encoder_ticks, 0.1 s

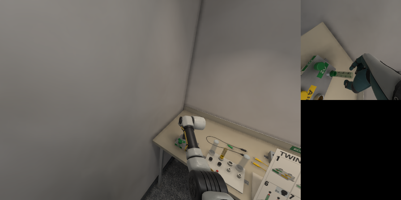R joints 50 -6 50 5 -54 -57, 726 -162 130, 39 -33 -86, 66 75 1, 20, tips 15 22 124, 15 72 126, 7 43 73, -10 40 63, -22 40 56. Torso joints 439. Base. Camera 84 10 719, 86 12 -49, 14 -99 0
2614,1976,2621,2107,1435,1400,20,15,22,124,15,72,126,7,43,73,-10,40,63,-22,40,56,439,0,0,2048

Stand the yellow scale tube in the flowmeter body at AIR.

2614,1976,2623,2108,1433,1401,20,16,22,124,16,72,125,7,44,74,-10,40,64,-21,39,58,439,0,0,2048
